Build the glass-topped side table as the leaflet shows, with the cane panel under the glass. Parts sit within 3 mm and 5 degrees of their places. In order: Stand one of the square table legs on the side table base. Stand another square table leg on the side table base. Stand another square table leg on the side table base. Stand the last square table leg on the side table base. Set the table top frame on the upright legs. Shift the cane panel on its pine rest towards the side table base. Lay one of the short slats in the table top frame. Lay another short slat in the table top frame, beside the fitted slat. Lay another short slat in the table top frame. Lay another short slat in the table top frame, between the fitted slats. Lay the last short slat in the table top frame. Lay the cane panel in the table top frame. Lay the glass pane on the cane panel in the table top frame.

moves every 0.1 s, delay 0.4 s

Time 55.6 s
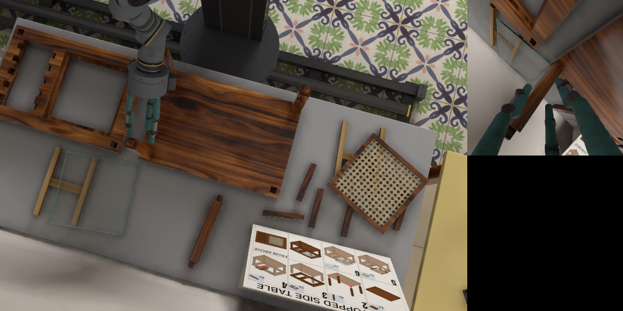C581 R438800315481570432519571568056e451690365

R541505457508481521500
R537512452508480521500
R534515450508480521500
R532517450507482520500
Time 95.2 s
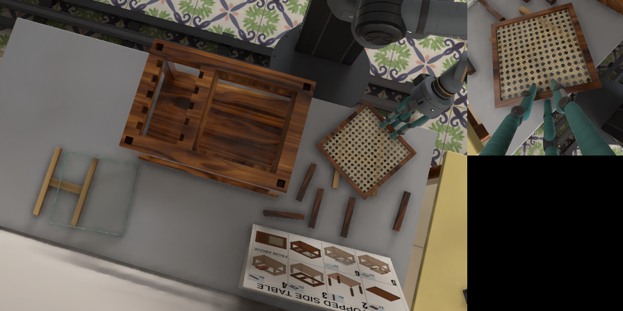C581 R620830325462586467411475537039e649707349

R514490510
R517485502
R516481487
R512478467499502499500
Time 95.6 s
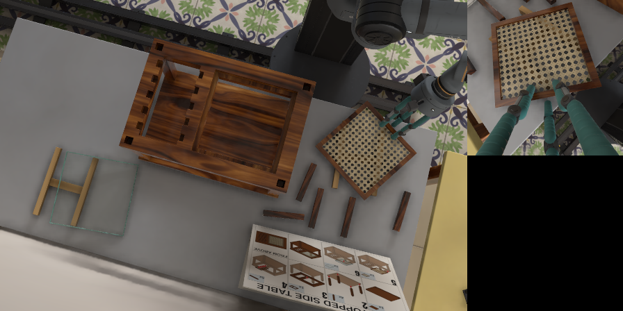C581 R620830326462587467411475537043e649707349

R510478453496504497491
R507480446491507492500
R506482444486511488500
R504485443483514485500
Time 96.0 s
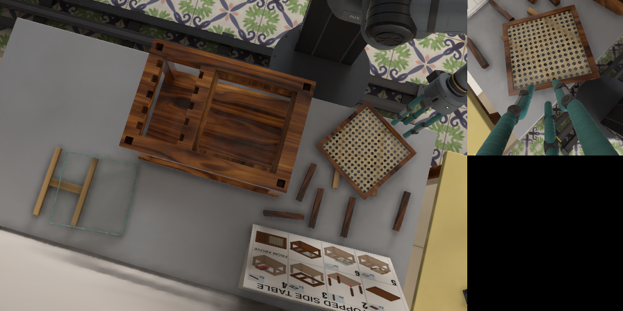C581 R628822324462587467411475537043e653701349

R503489442482515484500
R501495445483514485500
R500501451484511487500
R498508461488508490500
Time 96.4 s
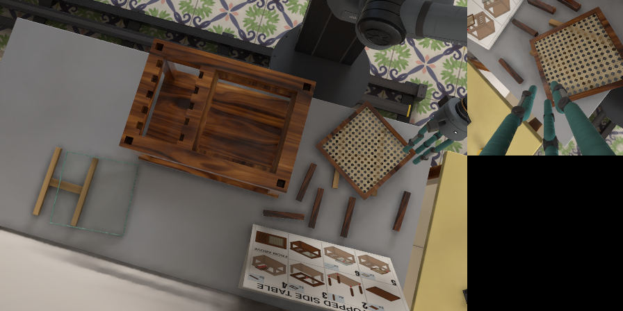C581 R631814301469586460414493551034e642693337

R497513472491506493500
R498510485495503496500
hold
R501500500
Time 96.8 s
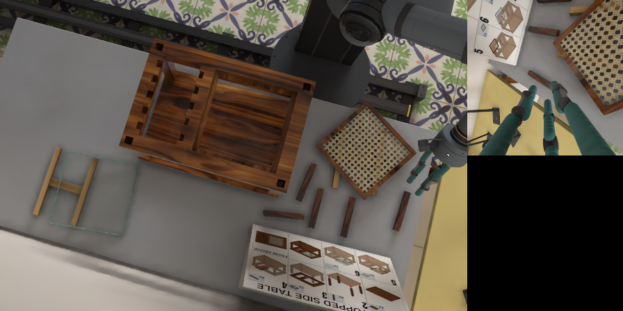C581 R631813280476582448426520564034e631697330

hold
R500503499
R498512493500500499500
R495520486
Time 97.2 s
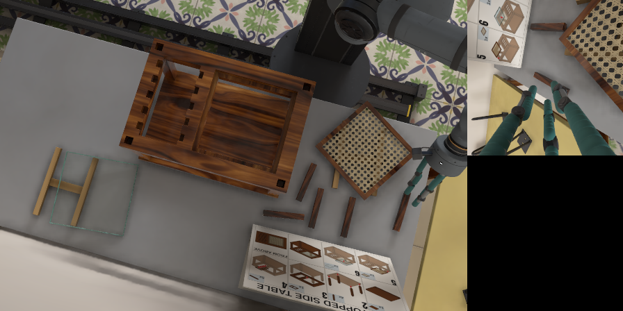C581 R631816273478579443431529567034e628703327

R493524483499500499500
R495523484499499499500
R496519486
R496516488
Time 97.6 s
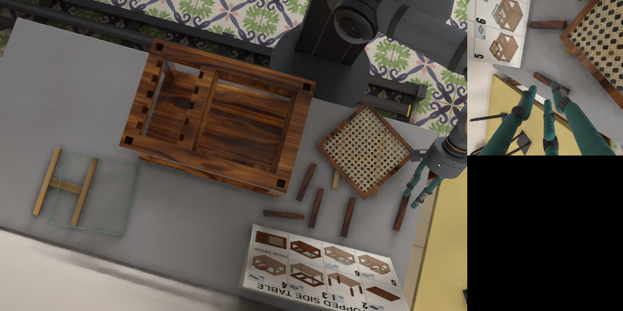C581 R630820271479579443432530567034e627705327

R497513491
R498509494
R499504497
hold
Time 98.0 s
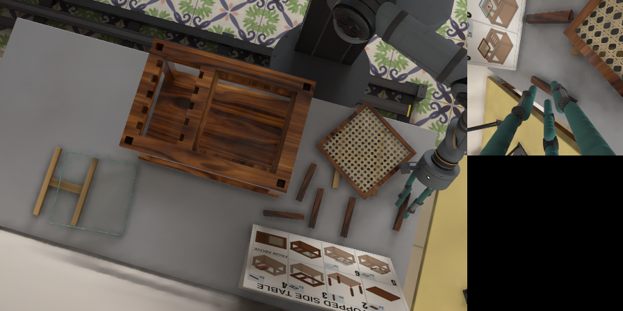C581 R628829264480579442432531566034e625715321

hold
R500501500500500500465
hold
hold
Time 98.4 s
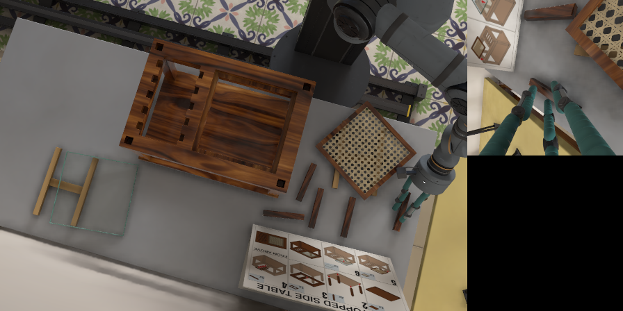C581 R627832262480579442432531566034e624719319

hold
hold
hold
hold
hold
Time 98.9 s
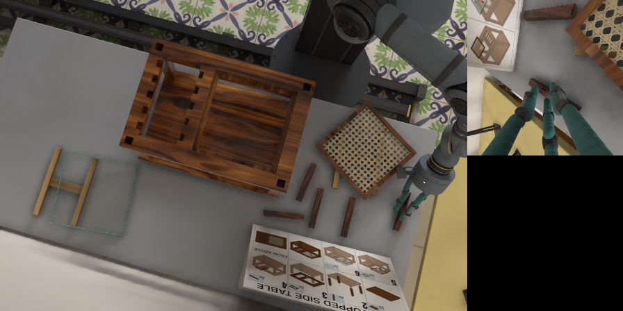C581 R627832262480579442432531566023e624720319

hold
hold
hold
hold
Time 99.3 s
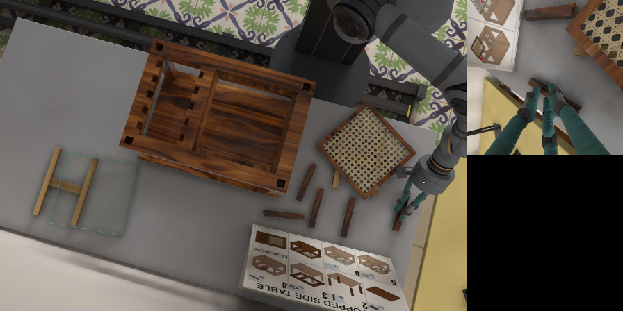C581 R627832262480579442432531566021e624720319

R500499500
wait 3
R499489500
R499477501
R495469502501502500500
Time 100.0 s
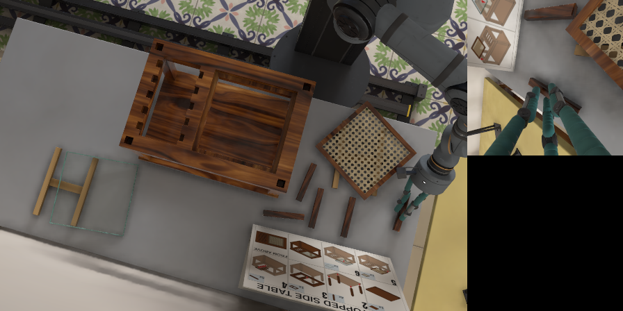C581 R627832262480579442432531566021e624719319

R490464502501504500500
R481458504500507500500
R472454507500509500500
R465454510501510500500
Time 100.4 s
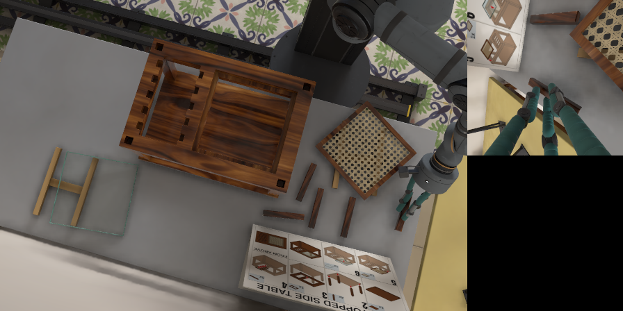C581 R627826262480579442432531566021e623715320

R460456511501511500500
R456459511501512500500
R454462512501513500500
R451464513501513500500
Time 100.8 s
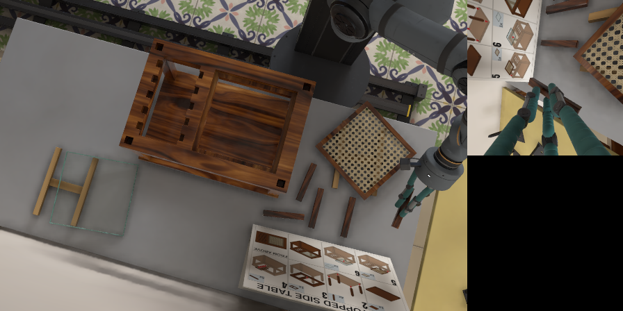C581 R618807264476580445439532573021e618698322

R451466514501513500500
R449467514501514500500
R449469514501515500500
R448471514501515499500
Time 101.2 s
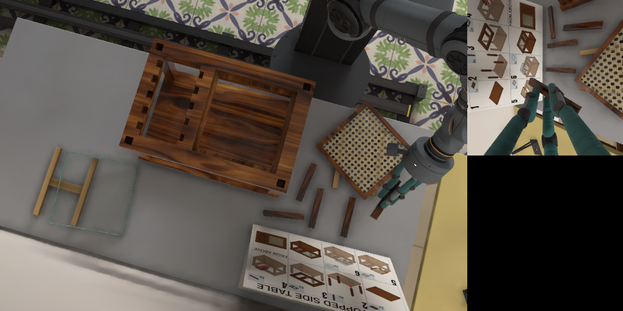C581 R599789269468581450453532582021e605680327

R447473515501515500500
R446475515501515500500
R446477516500515500500
R445478516500515499500
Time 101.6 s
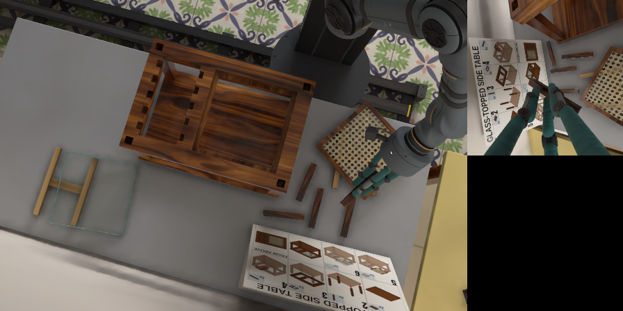C581 R577775275460582459470531590021e590668334

R444480516501515500500
R445482515501515500500
R445484516501515500500
R444485516501515499500
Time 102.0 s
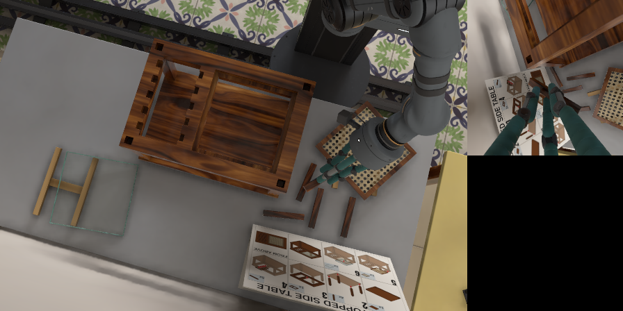C581 R557765281454582468489531594021e576661341

R443488517500514500500
R443490517500514500500
R443492516500513500500
R443494516501513500500
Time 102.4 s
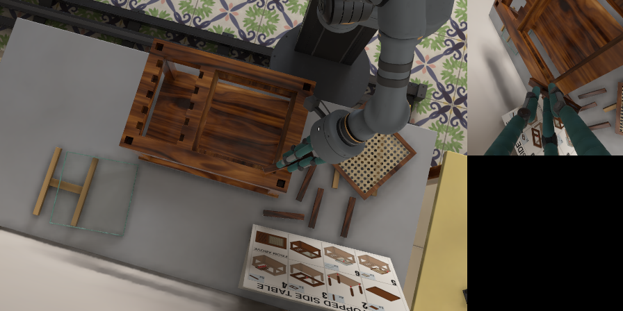C581 R529756288449584482514529595021e564658348

R442497517501513500500
R443500516500512500500
R443503516500512500500
R443506516500511500500
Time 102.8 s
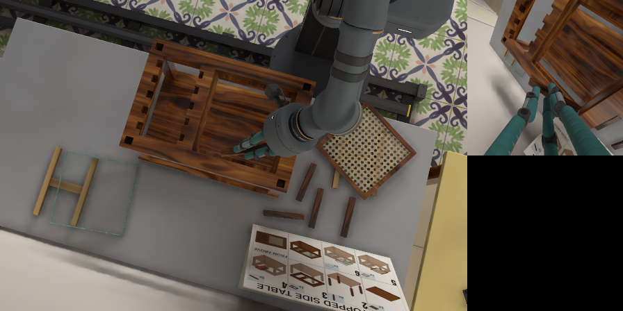C581 R504752295447585493533528590021e554659350

R444510516500510500500
R446516515500509501500
R451520513500508501500
R462523510500507501500
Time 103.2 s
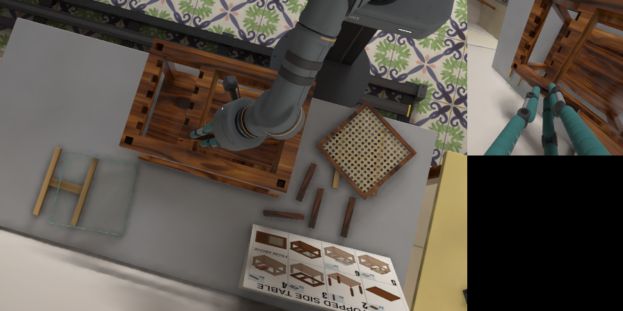C581 R479753302449586504551526582021e542662347

R475523506500505501500
R489514502
R498504500
hold
